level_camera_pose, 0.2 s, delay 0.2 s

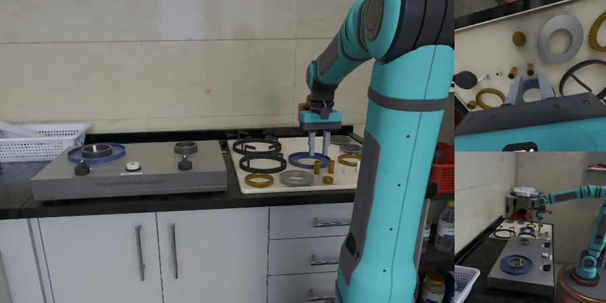R 268 325 1014, 0 100 0, -99 0 -10, 30. Camera 402, 0 30 95, 100 2 0
R567581504500600500401500490030

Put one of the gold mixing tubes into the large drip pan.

R567585504
